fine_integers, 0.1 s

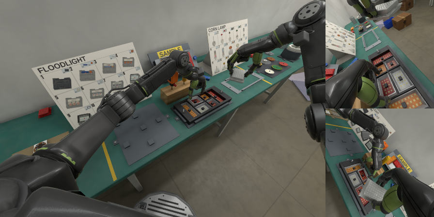R 617 -199 220, 0 0 -100, 29 96 0, 41, tips 15 18 125, 24 73 126, 7 75 125, -10 43 56, -22 42 51. L 610 -55 76, -16 -11 -98, -70 71 3, 44, tips 15 -6 125, 15 -86 125, 6 -44 74, -10 -40 66, -21 -39 60. Base. Head 12 48. Camera 101 15 507, 65 14 -75, 21 -98 0
61694,-19929,22040,4672,31031,62,4092,1504,1819,12454,2377,7289,12552,651,7533,12543,-998,4283,5599,-2204,4237,5087,61044,-5454,7633,11269,-27275,655,4364,1496,-620,12459,1493,-8599,12541,632,-4368,7418,-1000,-4023,6600,-2105,-3880,5960,0,0,0,2104,8388

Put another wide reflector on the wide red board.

61696,-19952,22045,4672,31032,69,2632,1571,3003,12317,2327,6815,12479,615,6786,12358,-1021,4228,5584,-2153,4194,5116,60670,-5046,7593,11385,-27578,529,2806,1496,-1684,12460,1493,-7356,12541,634,-4360,7344,-1004,-4030,6596,-2087,-3920,5942,-4,-9,-3,2110,8386
